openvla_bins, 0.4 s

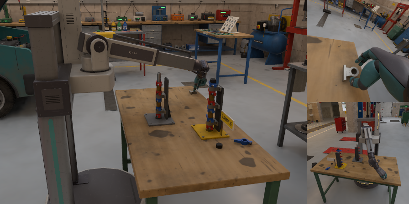R 301 -96 2010, -25 87 43, 37 -32 87, 47, tips 15 16 122, 24 79 123, 7 79 123, -8 32 78, -18 32 70. Base. Camera 637, 0 -94 -34

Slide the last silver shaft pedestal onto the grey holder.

126 141 134 128 128 128 131 128 128 128 128 128 128 128 128 128 128 128 128 128 128 128 128 128 128
